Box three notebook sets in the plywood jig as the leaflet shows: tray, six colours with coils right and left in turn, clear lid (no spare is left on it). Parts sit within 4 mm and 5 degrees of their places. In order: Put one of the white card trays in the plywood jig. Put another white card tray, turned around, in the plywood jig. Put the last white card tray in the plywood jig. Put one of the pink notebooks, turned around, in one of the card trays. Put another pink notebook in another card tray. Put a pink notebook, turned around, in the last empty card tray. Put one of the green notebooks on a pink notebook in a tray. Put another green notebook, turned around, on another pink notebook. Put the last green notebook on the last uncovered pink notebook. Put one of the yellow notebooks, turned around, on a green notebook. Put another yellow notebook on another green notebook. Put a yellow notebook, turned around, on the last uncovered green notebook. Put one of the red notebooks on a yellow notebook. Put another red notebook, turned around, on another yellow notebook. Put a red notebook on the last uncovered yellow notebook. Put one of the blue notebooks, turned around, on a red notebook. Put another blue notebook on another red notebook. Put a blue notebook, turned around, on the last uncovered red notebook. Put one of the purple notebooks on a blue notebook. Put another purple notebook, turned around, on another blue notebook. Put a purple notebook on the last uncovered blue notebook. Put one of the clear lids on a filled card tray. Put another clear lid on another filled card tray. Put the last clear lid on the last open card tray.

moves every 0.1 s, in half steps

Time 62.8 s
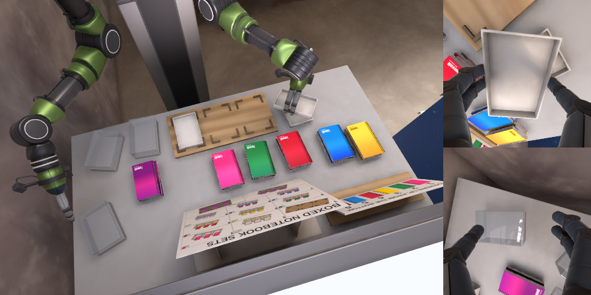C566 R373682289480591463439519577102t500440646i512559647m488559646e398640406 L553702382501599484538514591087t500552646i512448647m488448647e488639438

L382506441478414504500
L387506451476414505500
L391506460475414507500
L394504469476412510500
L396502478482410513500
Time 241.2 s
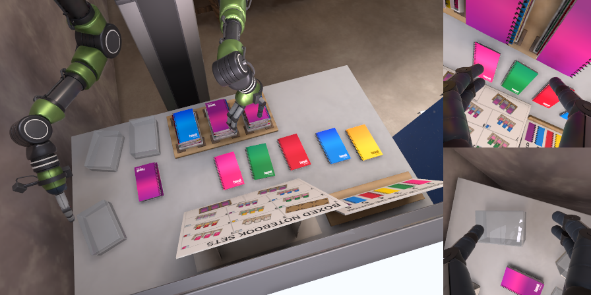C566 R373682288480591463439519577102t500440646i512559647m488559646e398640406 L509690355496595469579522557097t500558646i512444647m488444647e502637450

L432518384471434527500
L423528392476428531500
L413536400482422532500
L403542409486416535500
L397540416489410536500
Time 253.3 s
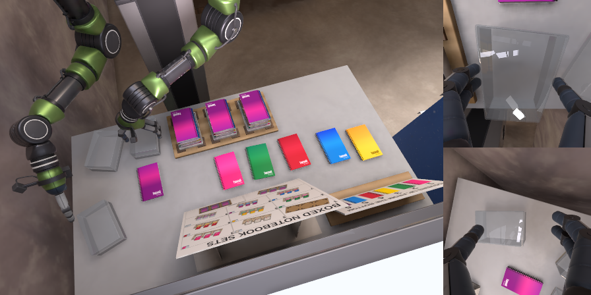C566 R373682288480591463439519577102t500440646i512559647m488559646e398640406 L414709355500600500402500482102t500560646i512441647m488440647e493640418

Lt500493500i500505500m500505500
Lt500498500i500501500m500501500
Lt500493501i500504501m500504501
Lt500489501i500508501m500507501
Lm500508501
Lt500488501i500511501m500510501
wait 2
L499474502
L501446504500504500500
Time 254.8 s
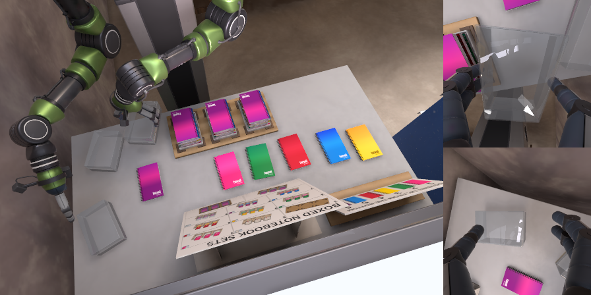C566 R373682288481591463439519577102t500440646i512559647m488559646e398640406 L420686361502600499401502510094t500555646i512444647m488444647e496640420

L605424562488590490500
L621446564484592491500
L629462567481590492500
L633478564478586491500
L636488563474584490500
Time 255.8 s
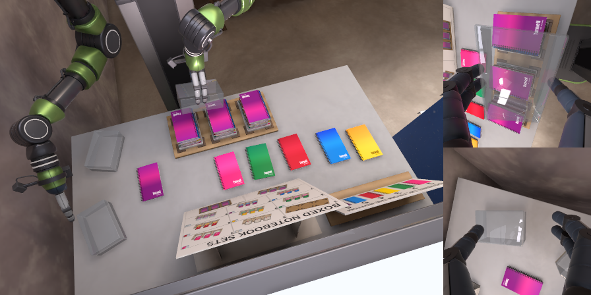C566 R373682289480591463439519577102t500440646i512559647m488559646e398640406 L472677382494592462475535590094t500555646i512444647m488444647e521632459

L612508537476586474500
L606508529482584470500
L602510521491582468500
L600512515499582466500
L597512510506580464500
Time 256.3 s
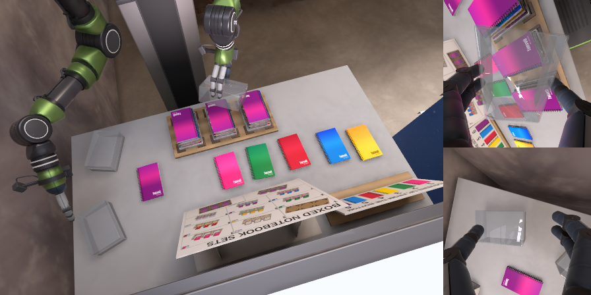C566 R373682289480591463439519577102t500440646i512559647m488559646e398640406 L492679387487590459535543583094t500555646i512444647m488444647e516624477

L593512502515580463500
L592510498523582463500
L591504489529584465500
L588500484535584466500
L581504480536578469500
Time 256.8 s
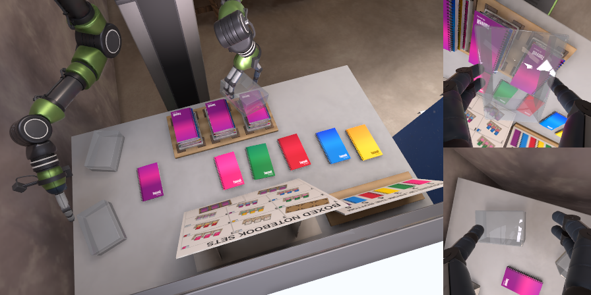C566 R373682289480591463439519577102t500440646i512559647m488559646e398640406 L508680386490597479580521557094t500555646i512444647m488444647e502628474

L573514479538570471500
L555530483530552477500
L537542488521534485500
L518536495511518491500
hold
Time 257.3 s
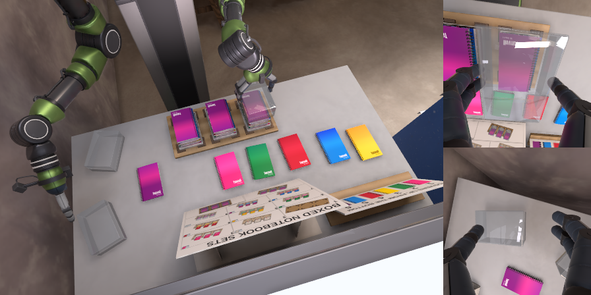C566 R373682289480591463439519577102t500440646i512559647m488559646e398640406 L519686383499600500596501527094t500555646i512444647m488444647e500632464

L502508501501504498500
hold
hold
hold
L501516504
L498536506
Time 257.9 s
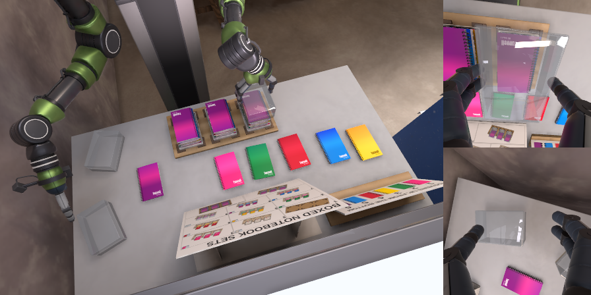C566 R373682289480591463439519577102t500440646i512559647m488559646e398640406 L519687383500600500597500526094t500555646i512444647m488444647e500632464

L498556508499498498500
L498566506
L499566504
L499560502
L499548502
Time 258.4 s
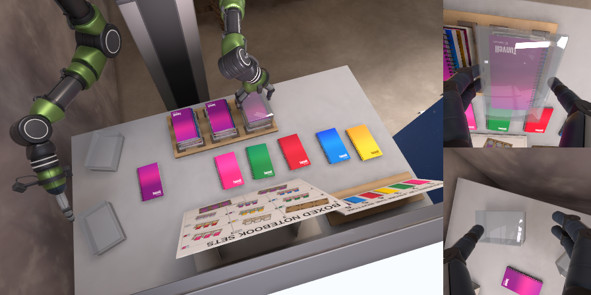C566 R373682289480591463439519577102t500440646i512559647m488559646e398640406 L519700384501600500596499527094t500555646i512444647m488444647e500632464

L499538502t500491500i500508500m500507500
Lt500497500i500503500m500503500
Lt500501500i500499500m500499500
Lt500502500i500498500m500498500
Lt500503500i500497500m500497500
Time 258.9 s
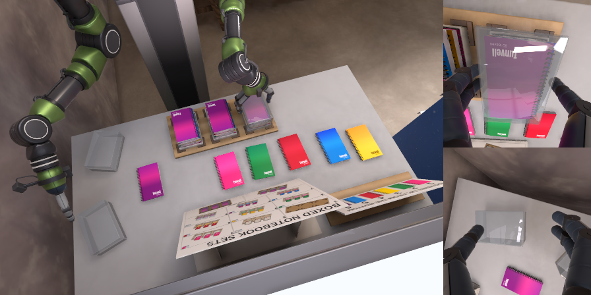C566 R373682289480591463439519577102t500440646i512559647m488559646e398640406 L519704384501600500596499527098t500557645i512443647m488442647e500633464

Lt500504500i500496500m500496500
Lt500505500i500496500m500496500
Lm500498500
L500500500
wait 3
R504502501504486507500t500495500i500505500m500504500 L499478502
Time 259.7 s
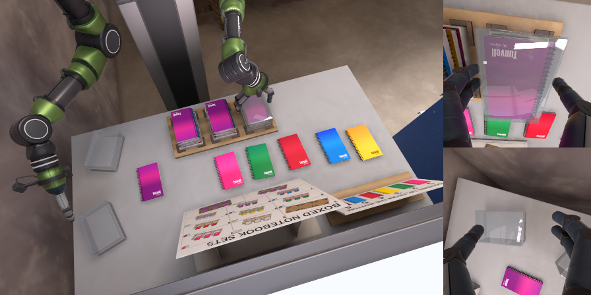C566 R373682289480591463439519577102t500440646i512559647m488559646e398640406 L519705384501600500596499527107t500562645i512438647m488438647e500633464

R508504502510468517500 L500454500
R512508501513446527500 L503426497
R515512500517430534500 L507408490496498501500
R516514501518418539500 L519402476490492499500
R516514503518410539500 L530404461482486497500
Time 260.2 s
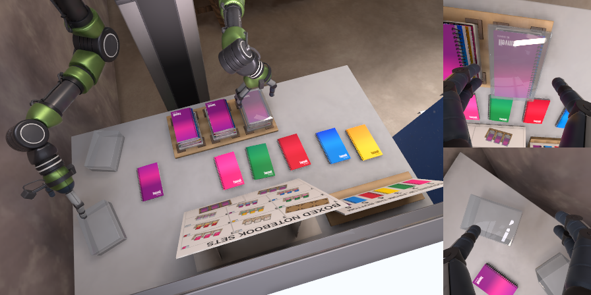C566 R375684289477590463414499551111t500435645i512563647m488563646e396641401 L520691382501600497596500528107t500562645i512438647m488438647e499632464

R516514503516406538500 L540406447476482497500
R516514503514404537500 L547404439470480495500
R514512502512404539500 L550404435466480494500
R512512501510404538500 L553406434462480493500
R512510501508404538500 L551410438460482493500
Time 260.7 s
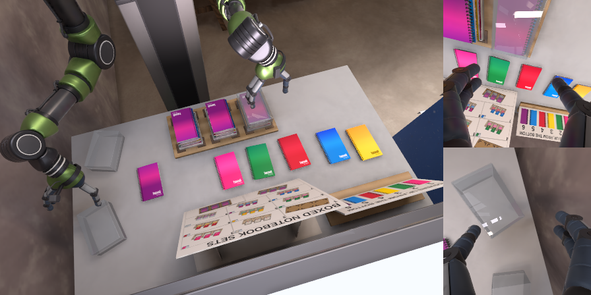C566 R378687289479587456405470487111t500435645i512563647m488563646e394641394 L529672369505597478591504540107t500562645i512438647m488438647e495635457

R512510501506402535500 L548416443460482493500
R511510499504402535500 L538428455464486494500
R511510499505402533500 L529444465470490495500
R511510499505402533500 L519464478480494496500
R509508498508400531500
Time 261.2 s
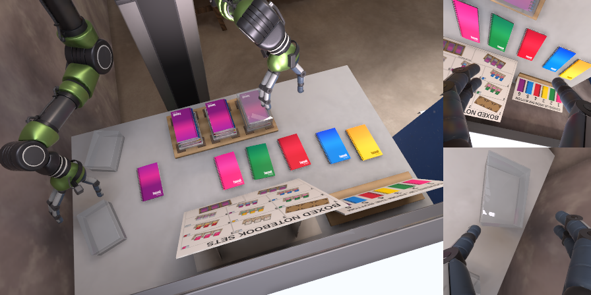C566 R380689288490585448439453436111t500435645i512563647m488563646e393640389 L537658360511590458588511547107t500562645i512438647m488438647e493636453

R507508498508400531500 L503492497494498498500
R506508495508400529500
R504508493511400528500
R500506492511400528500
R501504490511400528500 L501500504
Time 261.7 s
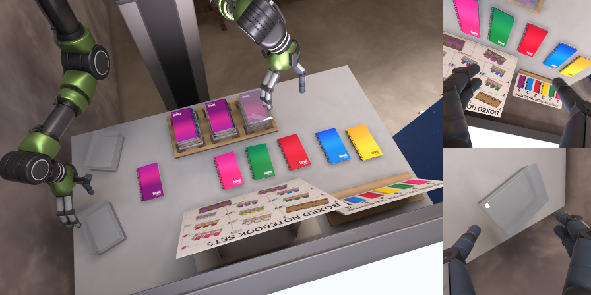C566 R382691286509588453513452413111t500435645i512563647m488563646e393640383 L538657358513588455587512547107t500562645i512438647m488438647e493636453

R501504490511400526500
R501502488511400526500
R503502488509400526500
R505502489509400526500
R509504490509398526500
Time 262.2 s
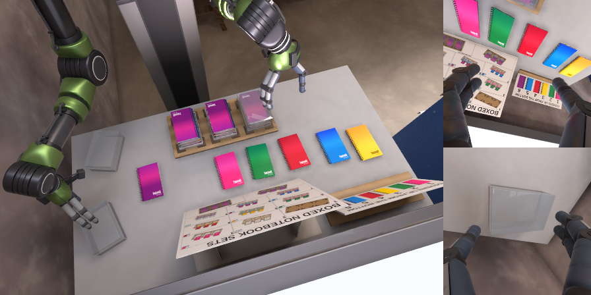C566 R382692284521593470574465442111t500435645i512563647m488563646e393639377 L538657359513588455587512547107t500562645i512438647m488438647e493636453

R509506490509398526500
R509506490509400526500
R507506490509400528500
R505506489510402530500
R504508487509404532500
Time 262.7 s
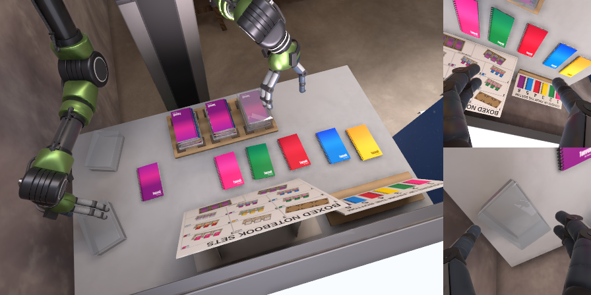C566 R384694282517598491598483505111t500435645i512563647m488563646e394638374 L538657359513588455587511547107t500562645i512438647m488438647e493636453

R502512486508412531500
R502516486505426526500
R501520490504444522500
R500514494502464513500
hold
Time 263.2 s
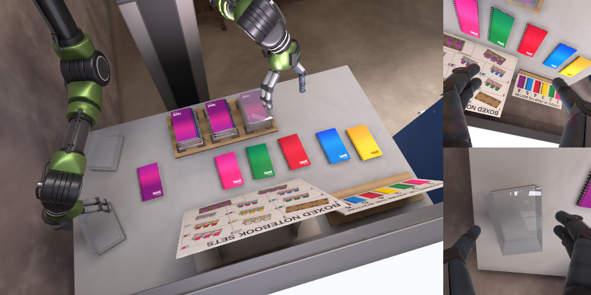C566 R384697279501600500586499551111t500435645i512563647m488563646e395638374 L538657359513588455587512547107t500562645i512438647m488438647e493636453

R500502500
hold
hold
hold
R507512492
R511528482498502501500
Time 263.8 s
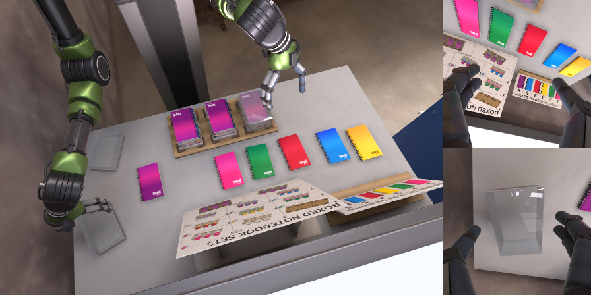C566 R384698279500600500584499554111t500435645i512563647m488563646e395638374 L538657359513588455587512547107t500562645i512438647m488438647e493636453

R514544479
R511552482
R509548490
R503540497
R502524501
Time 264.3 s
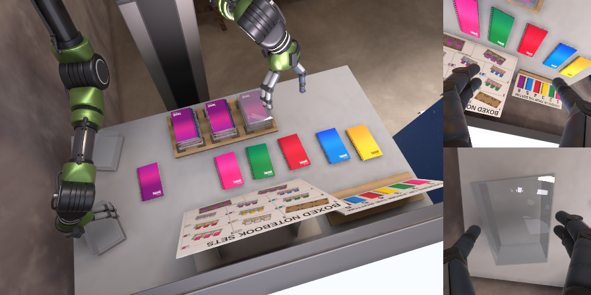C566 R387707275500600500585500553111t500435645i512563647m488563646e396637370 L538657359513588455587512547107t500562645i512438647m488438647e493636453

hold
hold
Rt500504500i500496500m500495500
Rt500512500i500488500m500488500
Rt500512500m500488500
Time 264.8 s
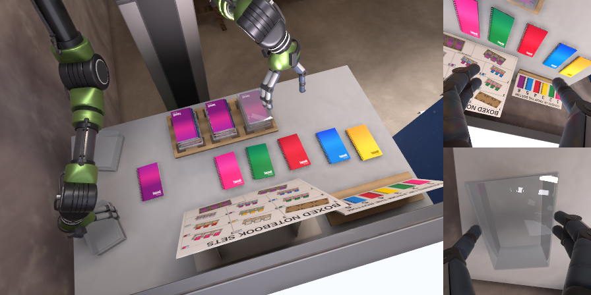C566 R387709275500600499585500553102t500440646i512559647m488558646e396637370 L538657359513588455587512547107t500562645i512438647m488438647e493636453

Rt500502500i500499500m500499500
Rt500503501i500499501m500497501
Rt500508501i500495501m500494501
Rt500511501i500492501m500490501
hold
Rt500512501i500491501m500489501
Ri500491500
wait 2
R500474500
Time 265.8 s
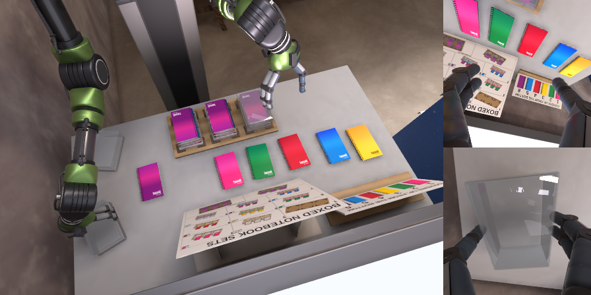C566 R387709275500600499585500553094t500444646i512555647m488555647e396637370 L538657359513588455587512547107t500562645i512438647m488438647e493636453

R501448502500502500500
R510428509501516496500
R520424523501534490500
R537434536501558484500
R551452548498578479500
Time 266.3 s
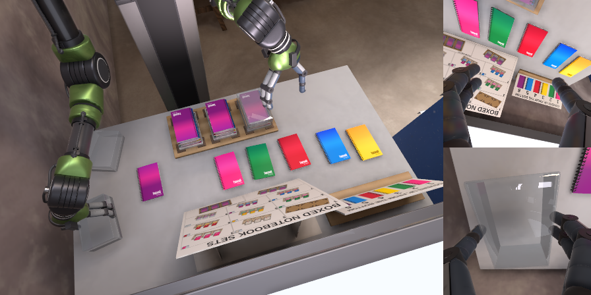C566 R390696279506600498594495534094t500444646i512555647m488555647e397638372 L538657359513588455587512547107t500562645i512438647m488438647e493636453

R560470557496592478500
R567484563494600477500
R572494569490604476500
R577502572486604475500
R582506576484602470500
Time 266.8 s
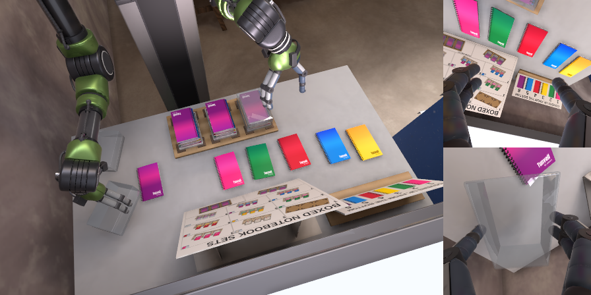C566 R405694291517597483592478468094t500444646i512555647m488555647e397639379 L538657359513588455587511547107t500562645i512438647m488438647e493636453

R585506579482600468500
R587504580485600464500
R585500579488600463500
R581496578494600465500
R577492579501600467500
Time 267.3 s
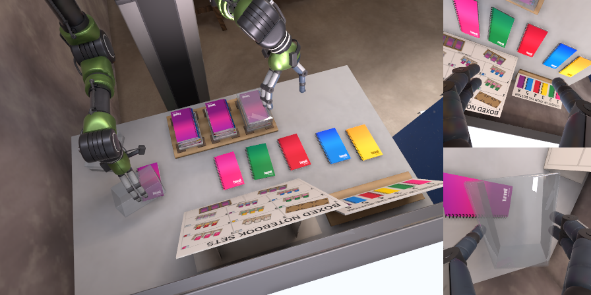C566 R421694304519590461550457425094t500444646i512555647m488555647e395641395 L538657359513588455587512547107t500562645i512438647m488438647e493636453

R572486581509598469500
R569478585517596472500
R568468589524594474500
R569458593531592478500
R570448595534588483500
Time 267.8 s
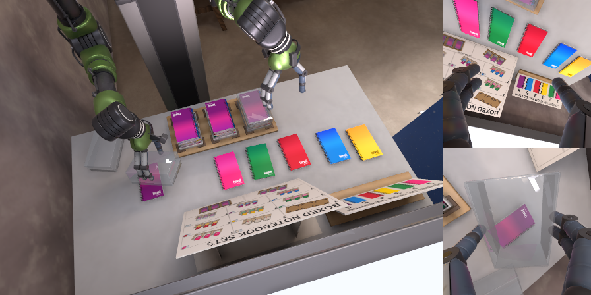C566 R436688322507593463478465409094t500444646i512555647m488555647e391640404 L538657359513588455587512547107t500562645i512438647m488438647e493636453

R569440599537586486500
R567440607536586490500
R565446615536590492500
R560464624534594491500
R554482628532596489500
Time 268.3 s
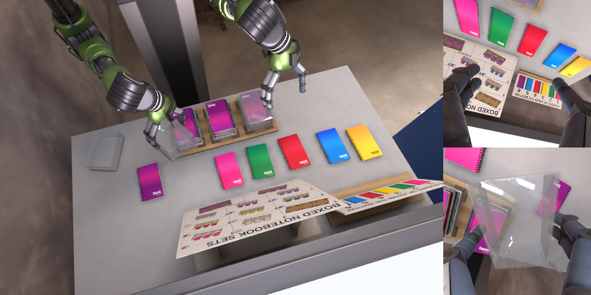C566 R448678342496598482430485430094t500444646i512555647m488555647e386640407 L538657359513588455587512547107t500562645i512438647m488438647e493636453

R544506621529590488500
R534526604525578486500 L498498501
R522544575518556489500
R511552547511536491500
R505542524
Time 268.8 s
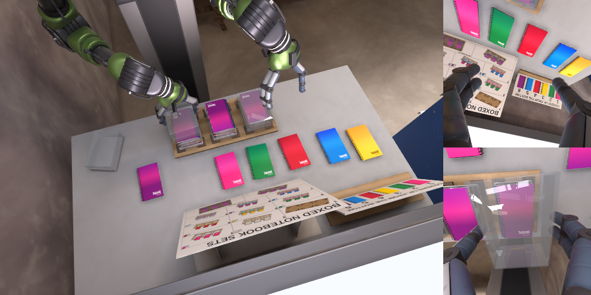C566 R454683361498600499404498471094t500444646i512555647m488555647e374637414 L538657359513588455587512547107t500562645i512438647m488438647e493636453

hold
hold
R499502502
hold
hold
R500518500501500498500
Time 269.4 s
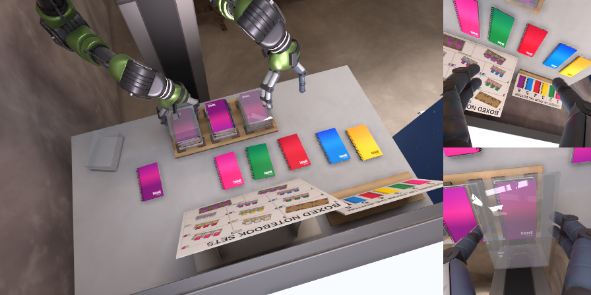C566 R454686362500600500403500474094t500444646i512555647m488555647e373636415 L538657359513588455587512547107t500562645i512438647m488438647e493636453

R500536500502502499500
R500558500
R500566500
R499568502
R499562502
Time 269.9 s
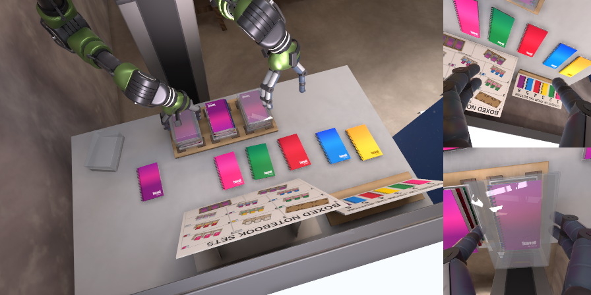C566 R455697362500600501403500475094t500444646i512555647m488555647e373636415 L538657359513588455587512547107t500562645i512438647m488438647e493636453

R499550502
R499538502t500509501i500493501m500492501
R499524502t500503500i500498500m500497500
Rt500499500i500501500m500501500
Rt500498500i500502500m500502500
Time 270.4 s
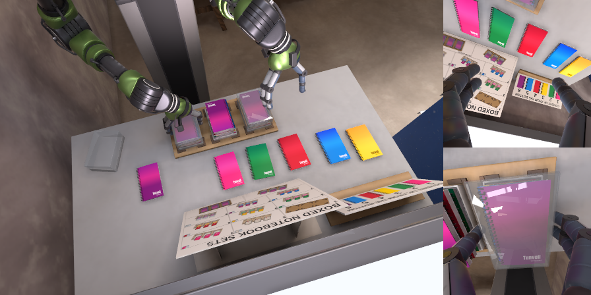C566 R455704362500600501403501475096t500443645i512556647m488556647e374636414 L538657359513588455587512547107t500562645i512438647m488438647e493636453

Rt500497500i500503500m500503500
Rt500496500i500504500m500504500
Rt500496500i500504500m500504500
Ri500503500m500503500
Ri500502500
Rt500499500
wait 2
R500476500
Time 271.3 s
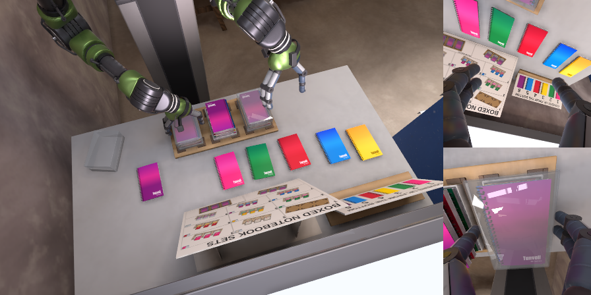C566 R455705362500600501403501475107t500437646i512562647m488561647e374636414 L538657359513588455587512547107t500562645i512438647m488438647e493636453

R498450499500498500500
R494426498498492501500
R484416497493482502500t500498500i500502500m500502500
R468426495486462506500
R453446490480444511500t500499500
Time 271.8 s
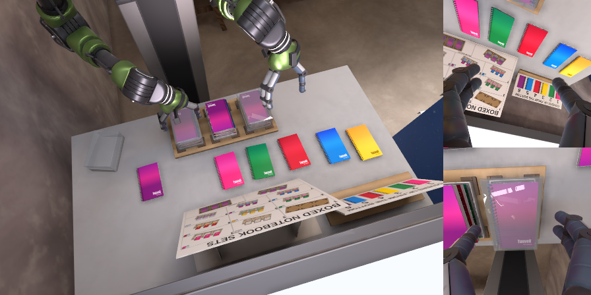C566 R452692362500600498406499466110t500435646i512563647m488563647e373636416 L538657359513588455587512547107t500562645i512438647m488438647e493636453

R439468487475426514500
R432484484473414513500
R422494483473406513500
R416498482476402512500
R412502479476402512500
